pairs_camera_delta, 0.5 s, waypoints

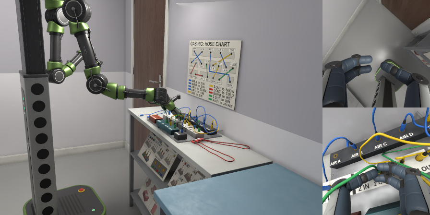R 117 56 1534, 62 66 43, 21 38 -90, 0, tips 0 -5 127, 12 9 132, -12 0 128. L -513 -222 1959, -12 83 55, 86 37 -36, 16, tips 0 17 130, 12 -16 131, -12 -16 130. Base. Camera 1334, 3 -97 -24

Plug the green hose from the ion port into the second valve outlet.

R: position x=+0 y=+11 z=+1 rotation rx=-0.1 ry=-0.1 rz=+0.5 thumb thumb_x=+0 thumb_y=+15 thumb_z=-11 index index_x=+0 index_y=-17 index_z=-10 middle middle_x=+0 middle_y=-8 middle_z=-5 | L: position x=+1 y=+0 z=+0 rotation rx=+0.0 ry=+0.0 rz=+0.1 grip=+1 thumb thumb_x=+0 thumb_y=+0 thumb_z=+0 index index_x=+0 index_y=+1 index_z=+0 middle middle_x=+0 middle_y=+1 middle_z=+0 | base forward=+0 left=+0 turn_left=+0.0
